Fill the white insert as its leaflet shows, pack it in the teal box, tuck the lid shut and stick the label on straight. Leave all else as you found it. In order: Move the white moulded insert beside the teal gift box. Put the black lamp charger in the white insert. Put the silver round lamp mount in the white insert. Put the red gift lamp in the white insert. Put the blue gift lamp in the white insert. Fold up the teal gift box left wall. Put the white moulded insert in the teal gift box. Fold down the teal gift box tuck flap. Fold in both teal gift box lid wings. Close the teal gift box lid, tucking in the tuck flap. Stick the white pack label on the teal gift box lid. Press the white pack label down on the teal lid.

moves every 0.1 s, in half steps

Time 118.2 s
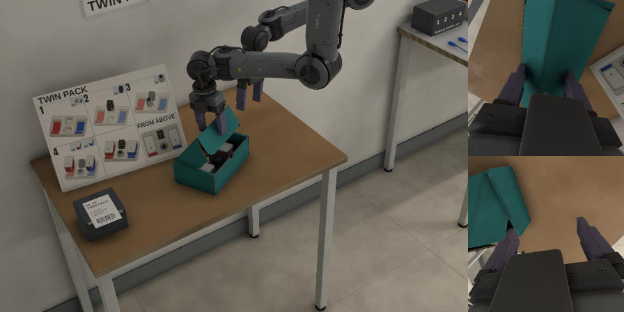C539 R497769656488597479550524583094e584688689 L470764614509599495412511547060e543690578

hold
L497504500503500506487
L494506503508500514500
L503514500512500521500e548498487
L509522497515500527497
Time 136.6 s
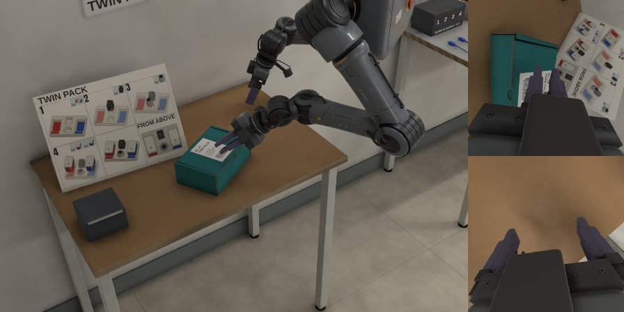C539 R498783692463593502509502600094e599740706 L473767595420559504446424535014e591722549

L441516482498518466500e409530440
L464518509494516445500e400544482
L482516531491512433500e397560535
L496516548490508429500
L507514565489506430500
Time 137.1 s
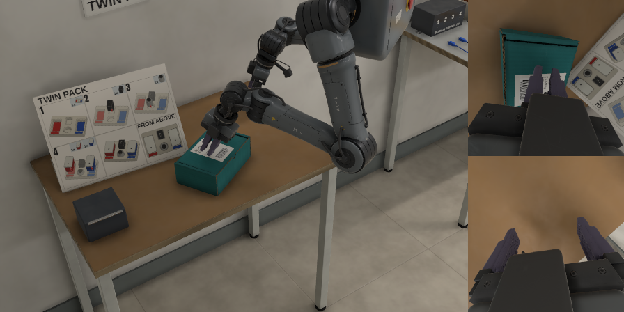C539 R498783692463593502509502600094e599740706 L465772601463593507419465546014e564736549

L514510578490502435500
L513506565493500449500
L512502550495500466500
L511502529498500480500
L505502511
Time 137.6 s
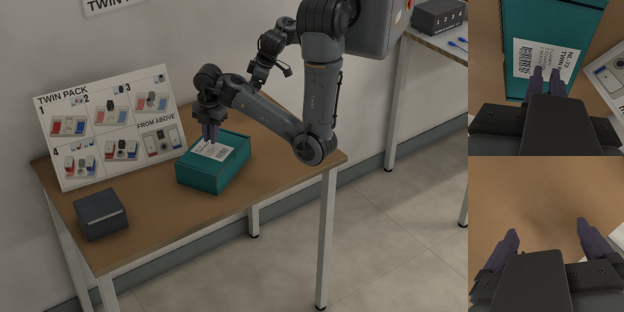C539 R498783693463593502509501600094e599740706 L468773614497600501412497547014e541742565

hold
hold
L501518499
L503534497
L506534497
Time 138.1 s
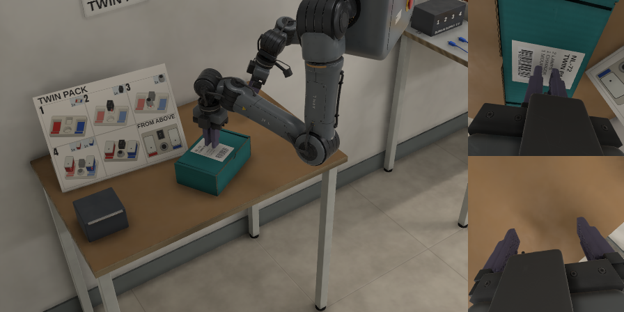C539 R498783692463593502509502600094e599740706 L468778614497600501412497547014e543742566

L504528499
L503522500
L500516500500500500540
L500508500500500500540
L500504500500500500540
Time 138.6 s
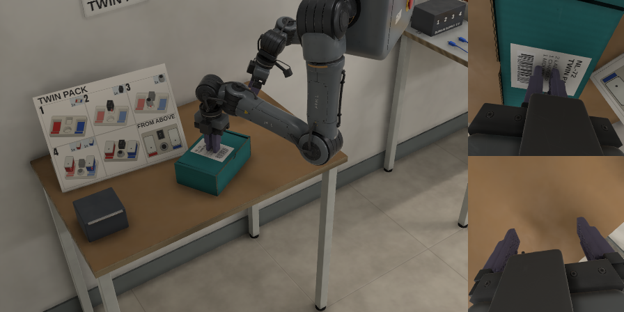C539 R498783692463593502509502600094e599740706 L469781614497600501412497547014e545742566

L500504500500500500540
L500504500500500500540
L499506501500502500540
L497506503500502500540
L497504503500500500536
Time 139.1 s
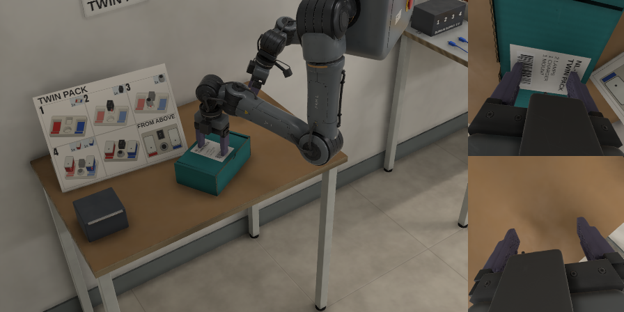C539 R498783693463593502509502600094e599740706 L468781614497600502412496548079e545742566

hold
hold
hold
hold
L504486499
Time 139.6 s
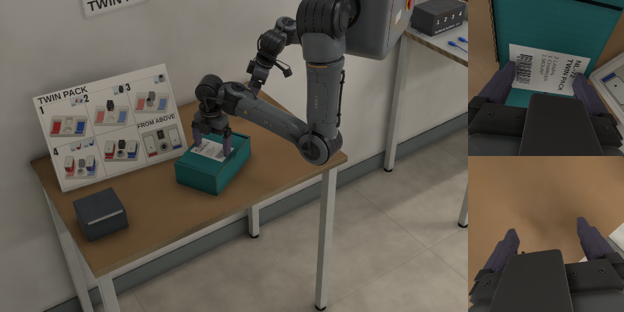C539 R498783693463593502509502600094e599740706 L469781614497600501412497548094e545742566

L503466497501500501500
L493450493505500509500
L483440486510500519500
L475430477518500533500
L471422467522500540500
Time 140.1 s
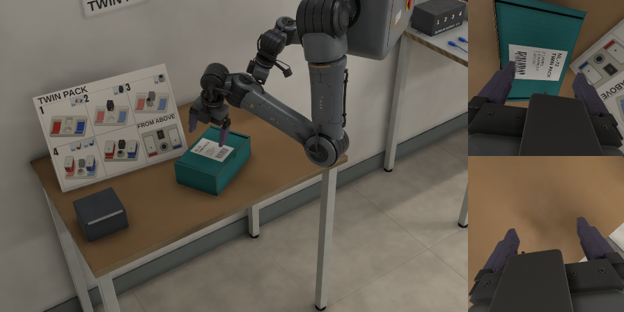C539 R498783692463593502509502600094e599740706 L465765610478597512415475546094e549742563

L474420461518500530500
L475426463508500517500
L479444473
L486462480
L495482489500500500500
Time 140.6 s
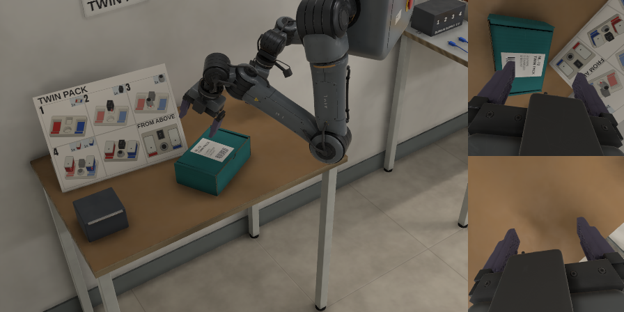C539 R498783692463593502509502600094e599740706 L460749602467593518419463545094e552742567

L499496499
hold
hold
hold
hold
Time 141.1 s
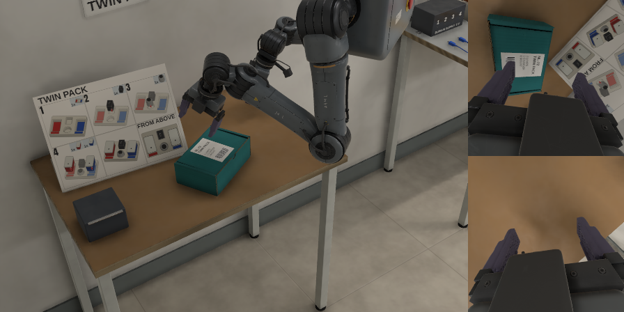C539 R498783692463593502509502600094e599740706 L460749602467593518419463545094e552742568

hold
hold
hold
hold
hold
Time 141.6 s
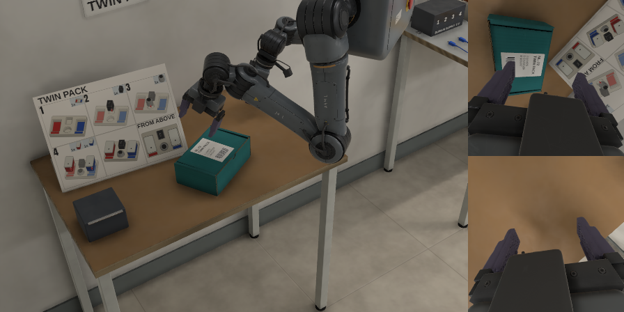C539 R498783693463593502509502600094e599740706 L460749602467593518419463545094e552742568

done
